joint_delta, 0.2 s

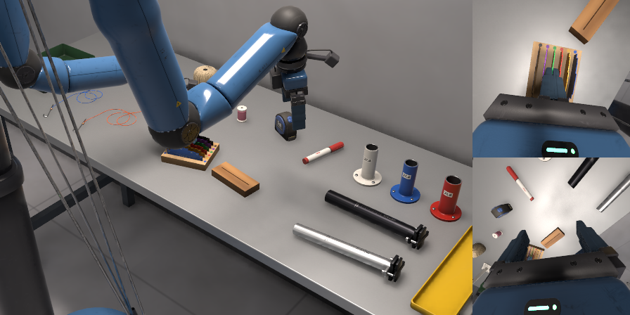R joints 1 10 107 2 -107 -145, 516 -217 230, 17 3 -98, -57 -82 -12, 94. L joints -9 -5 85 27 -64 117, 439 70 46, 23 -44 -87, -89 -45 0, 1. Torso joints 831. Camera -421 -1011 965, 56 59 -58, 72 -69 0

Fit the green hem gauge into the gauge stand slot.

L500497518497487507499
